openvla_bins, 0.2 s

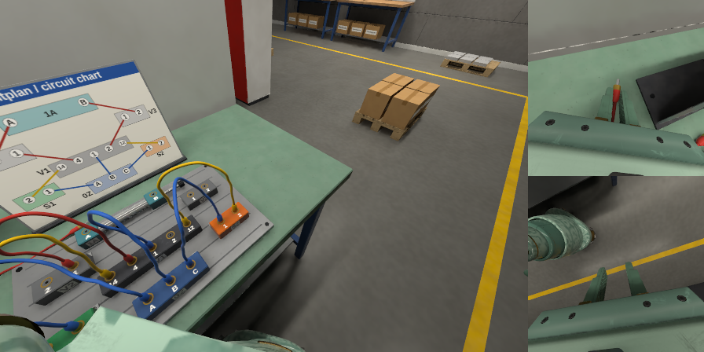R 444 144 302, -1 67 74, 81 -43 40, 34. L -742 119 490, -16 5 99, 97 -18 17, 13. Base. Head 12 47. Camera 497, 0 -68 -74

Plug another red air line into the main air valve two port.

128 128 128 128 128 128 78 138 116 111 109 142 138 0 128 128 128 128 128
